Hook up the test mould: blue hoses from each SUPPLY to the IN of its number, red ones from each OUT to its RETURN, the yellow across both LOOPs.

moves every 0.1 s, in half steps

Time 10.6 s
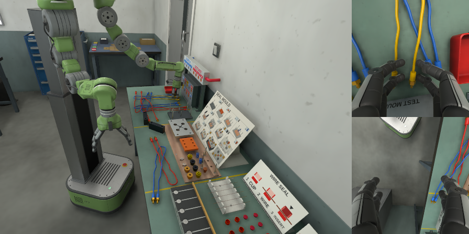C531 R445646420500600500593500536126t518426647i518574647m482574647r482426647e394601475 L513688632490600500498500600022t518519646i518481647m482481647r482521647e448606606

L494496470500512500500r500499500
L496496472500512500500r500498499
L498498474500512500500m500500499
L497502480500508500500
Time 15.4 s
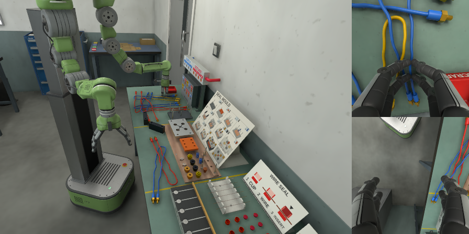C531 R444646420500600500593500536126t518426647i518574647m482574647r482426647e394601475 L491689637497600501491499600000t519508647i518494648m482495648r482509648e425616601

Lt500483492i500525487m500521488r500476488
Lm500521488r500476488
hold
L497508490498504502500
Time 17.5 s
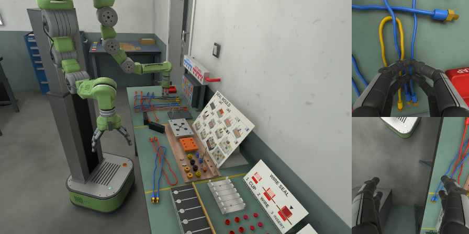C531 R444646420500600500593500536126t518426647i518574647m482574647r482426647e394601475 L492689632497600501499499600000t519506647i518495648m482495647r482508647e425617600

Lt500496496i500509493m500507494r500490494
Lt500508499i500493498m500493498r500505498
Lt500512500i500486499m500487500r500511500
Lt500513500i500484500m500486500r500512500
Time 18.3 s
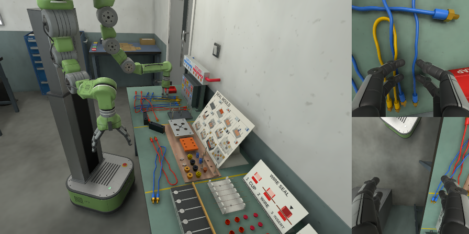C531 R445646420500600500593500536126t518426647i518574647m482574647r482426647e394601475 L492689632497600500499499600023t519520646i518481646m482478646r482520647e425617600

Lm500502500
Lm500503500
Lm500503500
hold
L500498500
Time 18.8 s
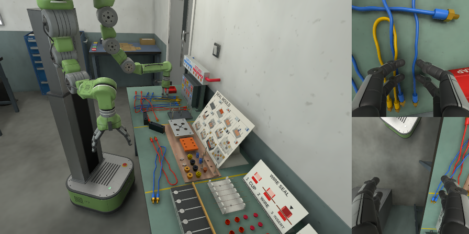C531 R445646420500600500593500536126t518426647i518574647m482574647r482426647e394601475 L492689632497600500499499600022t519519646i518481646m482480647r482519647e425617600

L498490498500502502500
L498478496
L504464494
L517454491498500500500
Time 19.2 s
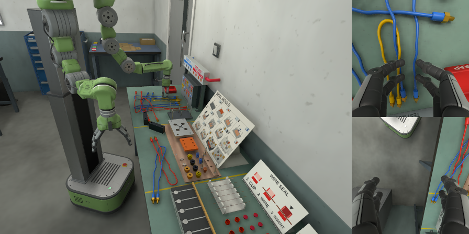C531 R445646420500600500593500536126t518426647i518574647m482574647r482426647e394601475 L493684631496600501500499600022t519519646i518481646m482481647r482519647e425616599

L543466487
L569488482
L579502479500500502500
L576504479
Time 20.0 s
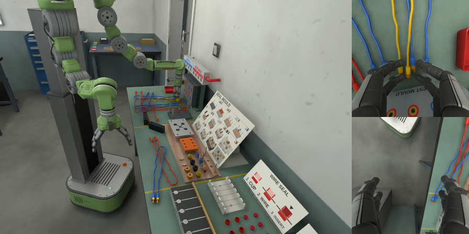C531 R445646420500600500593500536126t518426647i518574647m482574647r482426647e394601475 L516682625495600500500500600022t519519646i518481646m482481647r482519647e446607603

hold
hold
L498510494500494504500t500499500i500501500m500502500r500498500
L497520490500492506500t500495500i500504500m500505500r500495500
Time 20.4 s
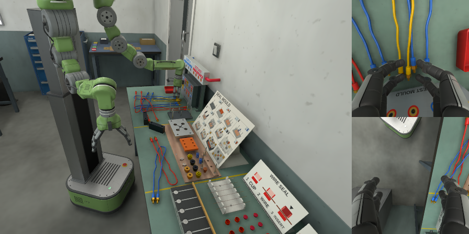C531 R444646420500600500593500536126t518426647i518574647m482574647r482426647e394601475 L515682625495600500500500600022t519519646i518481646m482481647r482519647e446607602

L497520492500494504500
L496518496500500502500t500495500i500504500m500505500r500495500
L497510492500510500500t500495500i500504500m500505500r500495500
L497504486500518500500i500504500r500496500
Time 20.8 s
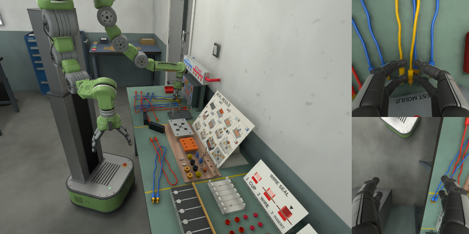C531 R445646420500600500593500536126t518426647i518574647m482574647r482426647e394601475 L515686623492600500499500600012t519514646i518485646m482488646r482513646e448606602

L497504482500520500500i500504500r500497500
L499504484498518500500t500492497i500513495m500511496r500487495
L499502490498512500500t500495498i500507497m500504499r500491497
Lm500503499
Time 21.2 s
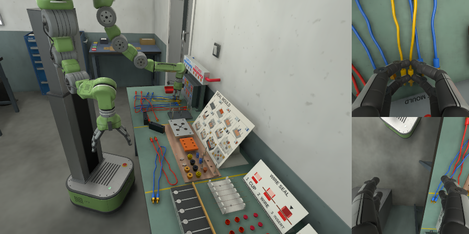C531 R444646420500600500593500536126t518426647i518574647m482574647r482426647e394601475 L515686620492600501511500599000t519507645i518494644m482494645r482510646e447607601

L496502498t500504502i500496503m500495502r500501501
Lm500494502
Li500497502r500502501
hold
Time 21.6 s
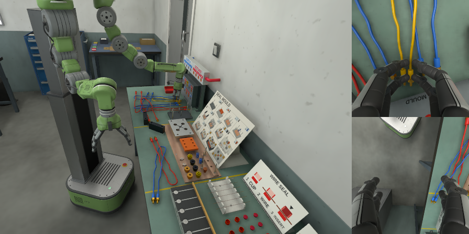C531 R444646420500600500593500536126t518426647i518574647m482574647r482426647e394601475 L515686620492600500512500599004t519510647i518490647m482491646r482510647e447607601

Lt500503500i500496500m500492502r500505500
Lt500509500i500491500m500485502r500511500
Lm500483502r500512500
Lm500483502r500507500
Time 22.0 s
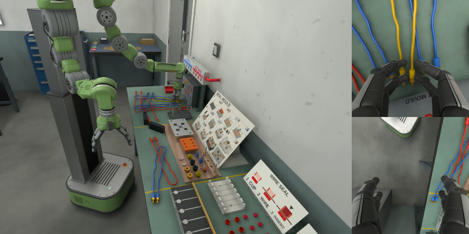C531 R444646420500600500593500536126t518426647i518574647m482574647r482426647e394601475 L516686620493600500512501599018t519517647i518484646m482486645r482519647e447607601

Lm500484502r500501500
Lm500487502
L496504500500496502500r500498500
L496504498502488504500
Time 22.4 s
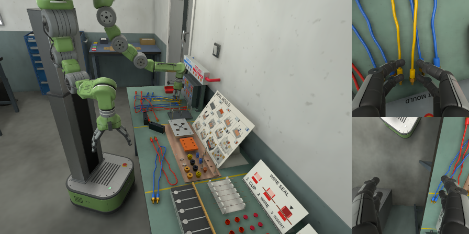C531 R444646420500600500593500536126t518426647i518574647m482574647r482426647e394601475 L516686620492600500511501599022t519519647i518481647m482478645r482520647e447607601

L496504494502478506500m500492503
L499504492500472506500m500493503
L499504492500472506500m500494503
L496510494502478506500m500494503
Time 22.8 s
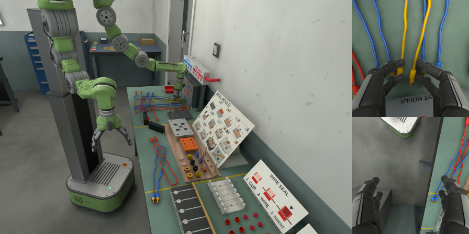C531 R444646420500600500593500536126t518426647i518574647m482574647r482426647e394601475 L516686619489599499495501600022t519519647i518481647m482478646r482520647e450605601

L498518496502486504500m500494504
L498526496m500494504
L498532498
Lm500492505
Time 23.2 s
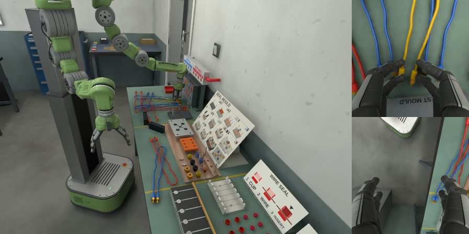C531 R443646419500600500593500536126t518426647i518574647m482574647r482426647e394601475 L515687618489599498487501599022t519519647i518481647m482484645r482520647e451604602

hold
L498520498500498504500m500484506
Lm500482506
Lm500481505
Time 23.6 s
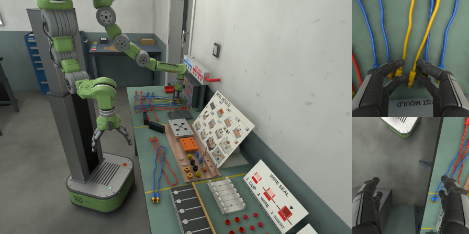C531 R444646420500600500593500536126t518426647i518574647m482574647r482426647e394601475 L516688619489599497486501599023t519519647i518481646m482488646r482519647e452604602

Lm500480505
Lt500499500m500489504r500499500
L494514494502500504500t500495500i500504501m500501502r500495500
Lm500503501
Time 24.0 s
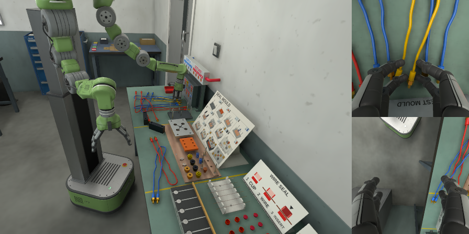C531 R444646420500600500593500536126t518426647i518574647m482574647r482426647e394601475 L516688619488599497486501599021t519518647i518481646m482489646r482518647e452604602

Lt500495500i500504500m500504500r500495500
L494514498t500494500i500505500m500498500r500499500
Lt500494500i500505500
Lt500494499
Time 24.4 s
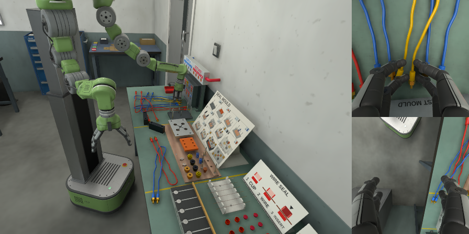C531 R444646419500600500593500536126t518426647i518574647m482574647r482426647e394601475 L516688618488599498486500599012t519512647i518484647m482492646r482518647e453603602

Lt500494500i500500499
Lt500494500
Lt500494500
Lt500493499i500499501r500499500
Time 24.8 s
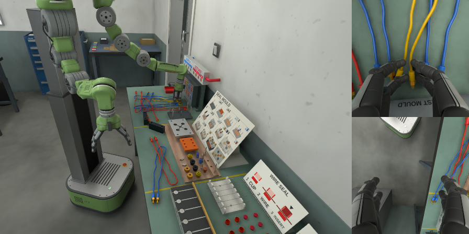C531 R444646419500600500593500536126t518426647i518574647m482574647r482426647e394601475 L516688618488599498486500599007t519507648i518483646m482491646r482518647e453603602

Lt500496498i500502500m500501500r500496499
Lt500487493i500517494m500516493r500481493
Lt500479487i500531485m500529484r500468484
Lt500476484i500536479m500534477r500462478
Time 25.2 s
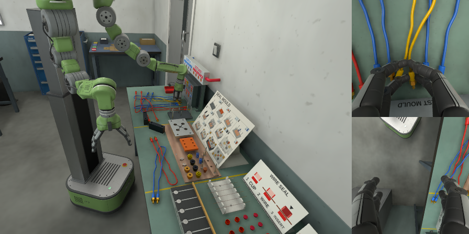C531 R444646419500600500593500536126t518426647i518574647m482574647r482426647e394601475 L516689618488599498486500599000t519499644i518489644m482493645r482516646e452603602

L494498500i500531482m500533478r500463479
L496480500498500500500i500530482
L500466502
L500462504498500498500
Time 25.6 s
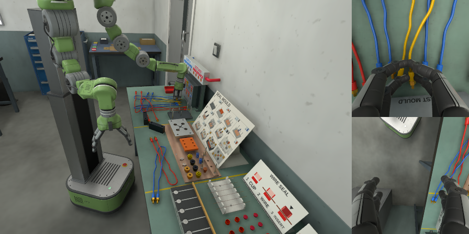C531 R445646420500600500593500536126t518426647i518574647m482574647r482426647e394601475 L516686618488599498486501599000t519499644i518490644m482493645r482515645e451604601

L496474504
L496488502
hold
Lt499480486i500529482
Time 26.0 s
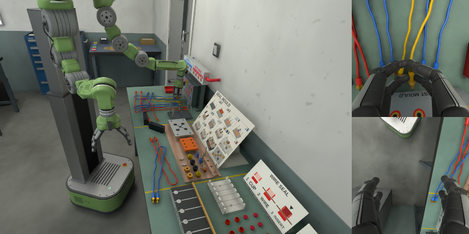C531 R444646420500600500593500536126t518426647i518574647m482574647r482426647e394601475 L516682619489599497486502599000t519499644i518489644m482493645r482515645e450604602

L498498502t499485490i500522488m500527484r500471485
L497494512500498498500t500492495i500513494m500519491r500480492
L494490524500496496500t500499498i500503498m500510496r500489496
L493484542502494496500t500504500i500495501m500503499r500496499
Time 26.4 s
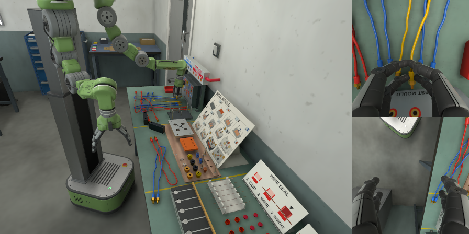C531 R445646420500600500593500536126t518426647i518574647m482574647r482426647e394601475 L516681622490599497484502599000t519500644i518489644m482492646r482515646e449605603

L492478560502492494500t500504500r500496499
L492474570502490494500
L489474573502490494500t500493497i500510496m500516493r500484494
L494474570503492492500t500482490i500525487m500529483r500471485
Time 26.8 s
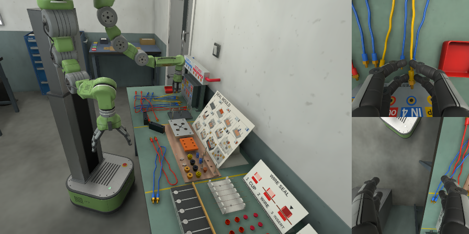C531 R444646420500600500593500536126t518426647i518574647m482574647r482426647e394601475 L514676636494600498477501597001t519503644i518486644m482491646r482515646e447604608

L492478560502492494500t500478486i500532481m500536476r500464478
L493482546504494496500t500485491i500522488m500529482r500471484
L494488530502496498500t500493496i500512495m500519490r500480491
L497492514t500500499i500502500m500510496r500490497
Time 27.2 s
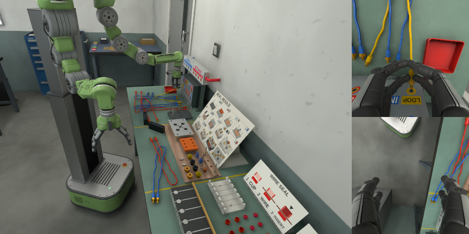C531 R445646420500600500593500536126t518426647i518574647m482574647r482426647e394601475 L513672647498600499473500596000t519500643i518489643m482498643r482508643e446603612

Lt500505502i500495503m500497502r500503502
Li500495502m500496501r500503501
Lt500506503i500495503m500498503r500501502
Lt500504502i500499502m500500502r500499502
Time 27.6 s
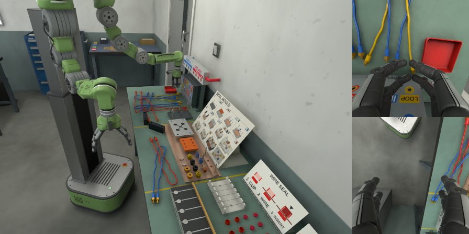C531 R445646420500600500593500536126t518426647i518574647m482574647r482426647e394601475 L513672647498600499473500596002t519504645i518485645m482495645r482511645e446602612

Lt500502501
Li500503500r500496500
L498498498t500499501i500505500r500495500
Li500505500r500494500
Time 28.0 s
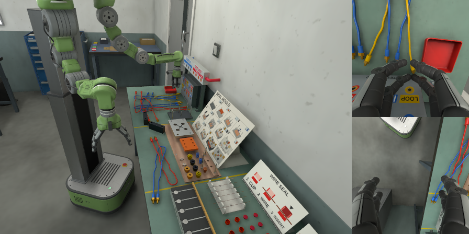C531 R445646420500600500593500536126t518426647i518574647m482574647r482426647e394601475 L513672647498600499473500596004t519507646i518486647m482495647r482509647e446603612

Lt500502501i500505500
Li500506499
Lt500502500i500506500
L498504500500496498500t500504499i500498499m500496499r500504498
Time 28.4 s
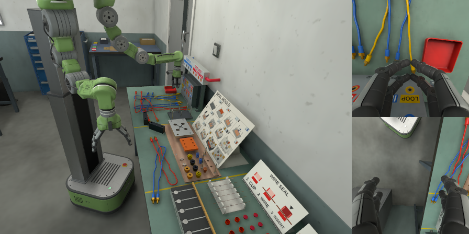C531 R445646420500600500593500536126t518426647i518574647m482574647r482426647e394601475 L513672647498600499473500596001t519508647i518492647m482493648r482507648e446603612

L502512502500490500500t500508500i500491500m500490499r500510499
L504522504500484502500t500510500i500488500m500488499r500512499
L509528509500478502500t500508500
L509528509500478502500
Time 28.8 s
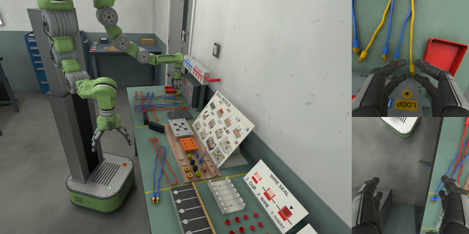C531 R444646420500600500593500536126t518426647i518574647m482574647r482426647e394601475 L515677648497600498462500592018t519518647i518483647m482483646r482517647e449601614

L506522506500484500500
L502514502500490500500
hold
hold
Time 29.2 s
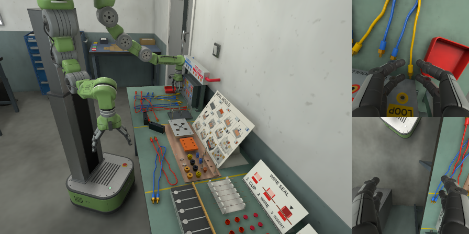C531 R445646420500600500593500536126t518426647i518574647m482574647r482426647e394601475 L516681649496600498454500589022t519519647i518481647m482481646r482519647e452599615

L496512496510500507500t500498500i500503500m500502500r500498500
L494526496517500515500t500495500i500506500m500505500r500495500
L496528496515502513500
L498524496510504505500t500495500i500505500m500505500r500495500
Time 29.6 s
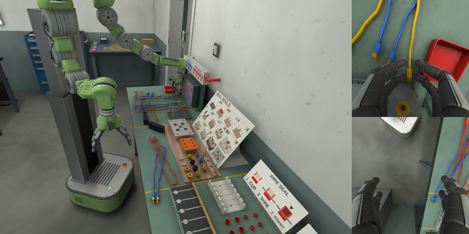C531 R445646420500600500593500536126t518426647i518574647m482574647r482426647e394601475 L515685649488599507455489589014t519515647i518485647m482484647r482515647e456597614

L501514492504512500500t500497499i500505498m500504499r500496499
L503506486500520500500t500491496i500513494m500512495r500489495
L503502484500524500500t500487495i500519491m500518492r500483492
L505500484500522500500t500494498i500509497m500509497r500490497
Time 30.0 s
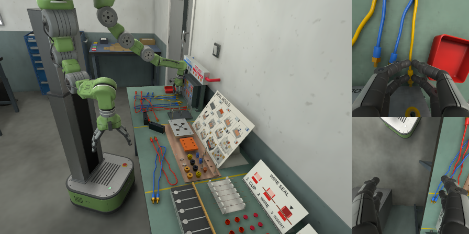C531 R444646420500600500593500536126t518426647i518574647m482574647r482426647e394601475 L516687647489599510467487593000t519508644i518495643m482492644r482509645e457598612

L503500488500514500500t500502502i500498502m500499501r500499501
Lt500505502i500492503m500495503r500503502
Lt500504502m500493503
Lm500495502r500502501
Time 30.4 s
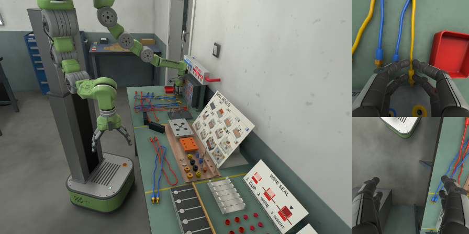C531 R445646420500600500593500536126t518426647i518574647m482574647r482426647e394601475 L517687645490599511473486595005t519511646i518490646m482489646r482512646e456598611

Lm500498501
Lt500502500i500497501m500498500r500502501
Lt500505500i500495500m500496500r500505500
hold
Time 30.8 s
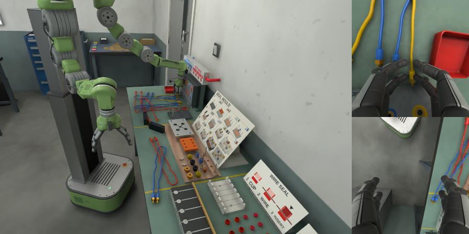C531 R444646420500600500593500536126t518426647i518574647m482574647r482426647e394601475 L517687645490599511473487595010t519513647i518487646m482487647r482515647e456598611

Lt500503500i500497500r500504500
Lr500502500
L498498502492496495500r500499500
L498498504485492491500
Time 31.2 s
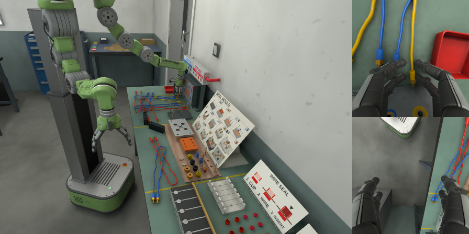C531 R445646420500600500593500536126t518426647i518574647m482574647r482426647e394601475 L517687645490599509471489595017t519517647i518484646m482484647r482519647e456598612

L496502504485490489500
L496506506487490489500
L498510504
L498514502
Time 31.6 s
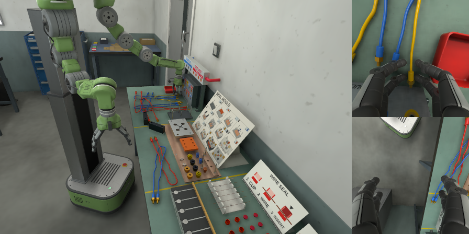C531 R444646420500600500593500536126t518426647i518574647m482574647r482426647e394601475 L517689646497600499465500594016t519517647i518484646m482484647r482517647e454599615

L498512500498500500500
Li500498501
hold
hold
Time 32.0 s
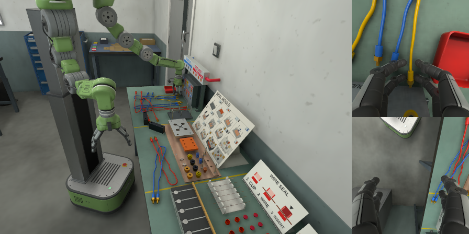C531 R444646419500600500593500536126t518426647i518574647m482574647r482426647e394601475 L517689646498600498465501594016t519517647i518484646m482484646r482516646e455598616

Lt500495500i500503500m500504500r500497500
Li500505500r500496500
Lt500495500
Lt500495500i500505500m500504501
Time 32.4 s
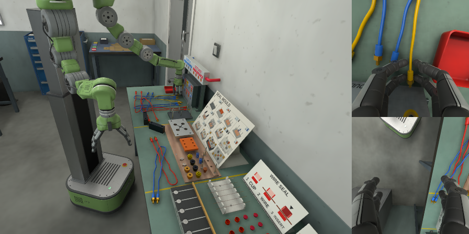C531 R444646419500600500593500536126t518426647i518574647m482574647r482426647e394601475 L517689646498600498465501594008t519512647i518488647m482486646r482514646e455598616

Lt500495500i500505500r500497501
Lt500495500i500505500m500504501r500501501
Lt500494500i500506500m500499500
Lt500493499i500507499
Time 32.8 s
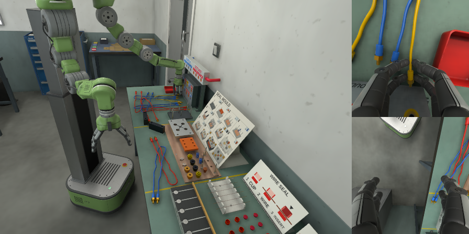C531 R444646419500600500593500536126t518426647i518574647m482574647r482426647e394601475 L518689646498600498465501594003t519510648i518490647m482487647r482514647e455598616

Lt500492499i500508499
R500498502 Lt500490495i500514494m500513496r500488496
Lt500480489i500529484m500527487r500474488
Lt500471481i500541472m500538477r500463477
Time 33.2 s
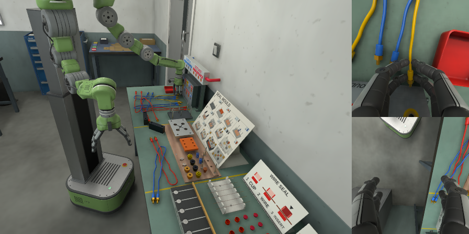C531 R444646419500600500593500536126t518426647i518574647m482574647r482426647e394601475 L518689646497600498465501594002t519509648i518490648m482489646r482513646e455597616

L494506498t500470481i500541472m500537477r500463477
L494490498
L494474498
L498462500500500498500
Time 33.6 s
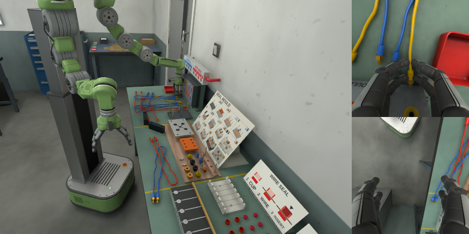C531 R445646420500600500593500536126t518426647i518574647m482574647r482426647e394601475 L517687646497600498465501594002t518508648i518491648m482490646r482512646e453599615

L496468500
L496482500
hold
hold
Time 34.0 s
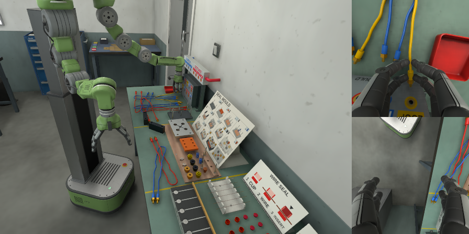C531 R444646420500600500593500536126t518426647i518574647m482574647r482426647e394601475 L517682646498600498465501594002t518508648i518491648m482490646r482512646e452600614

hold
hold
hold
hold
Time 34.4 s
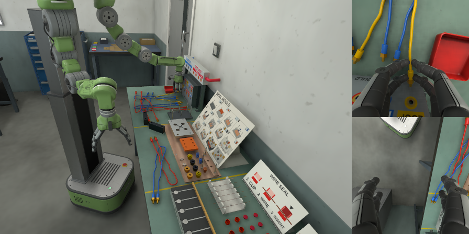C531 R445646420500600500593500536126t518426647i518574647m482574647r482426647e394601475 L517683646497600498465501594002t518508648i518491648m482490646r482512646e452600614

L496484498502502498500
L492472499504504496500
L486462501502506498500
L480456503500510500500
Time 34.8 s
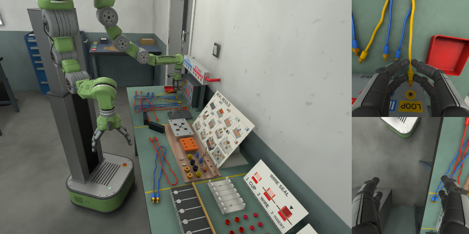C531 R444646420500600500593500536126t518426647i518574647m482574647r482426647e394601475 L515676647499600500469500595002t518508648i518491648m482490646r482512646e448602612

L482460503500510500500
L488474501500506500500
L494488502
hold
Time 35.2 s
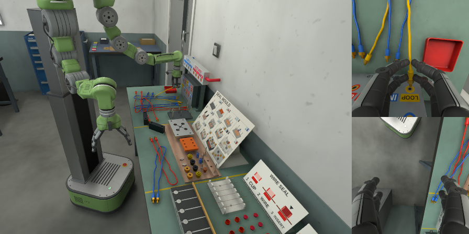C531 R444646420500600500593500536126t518426647i518574647m482574647r482426647e394601475 L513672647499600500472500596002t518508648i518491648m482490646r482512646e445603612

L498498500
hold
L500500500
L510506503500502500500
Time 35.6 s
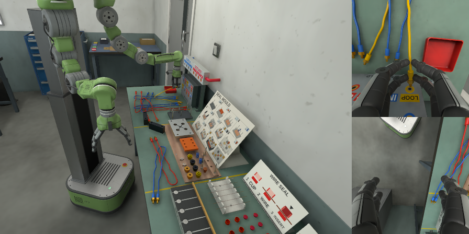C531 R444646420500600500593500536126t518426647i518574647m482574647r482426647e394601475 L514672647499600500472500596002t518508648i518491648m482490646r482512646e446603612

L522512505500504500500
L524512506
L520510505
L518500505
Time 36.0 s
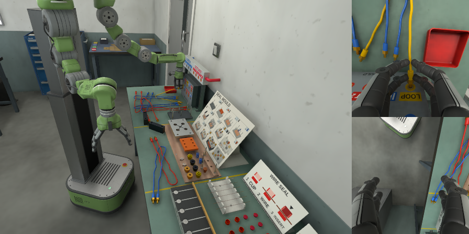C531 R445646420500600500593500536126t518426647i518574647m482574647r482426647e394601475 L519675648498600499474500597002t518508648i518491648m482490646r482512646e451599614

L518492505
L522494505
L522496505
L520494505
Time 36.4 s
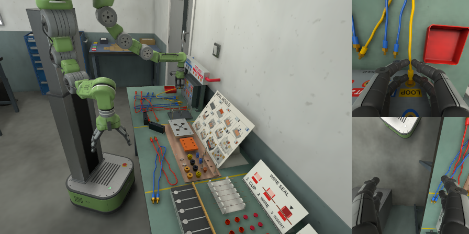C531 R444646419500600500593500536126t518426647i518574647m482574647r482426647e394601475 L521674649498600500474500597002t518508648i518491648m482490646r482512646e455596616

hold
hold
L510498503
hold
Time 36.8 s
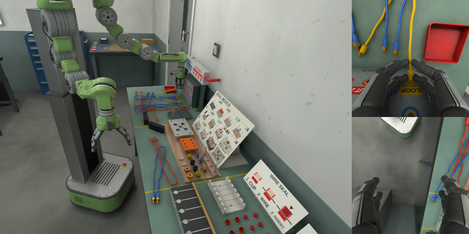C531 R444646419500600500593500536126t518426647i518574647m482574647r482426647e394601475 L521674649499600500474500597002t518508648i518491648m482490646r482512646e455596616

L506498502
L500498500
L496498498
L494498498
